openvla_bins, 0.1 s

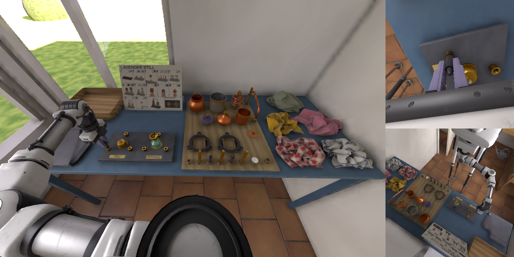R -446 77 656, 0 68 73, 2 -73 68, 15. Base. Camera 611, 0 -68 -74

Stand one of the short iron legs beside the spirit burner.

128 128 128 128 128 128 69 128 128 128
